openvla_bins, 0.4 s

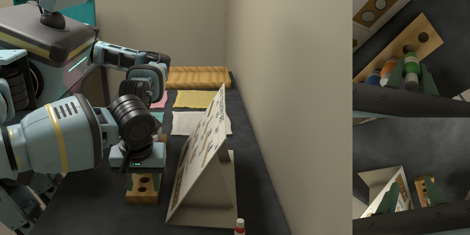R -75 153 769, 3 72 69, -100 0 5, 50. L -112 122 1020, 2 92 39, -84 22 -49, 29. Base. Camera 624, -2 -92 -40

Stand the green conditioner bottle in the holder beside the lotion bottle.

128 128 128 128 128 128 115 135 138 130 128 128 128 59 128 128 128
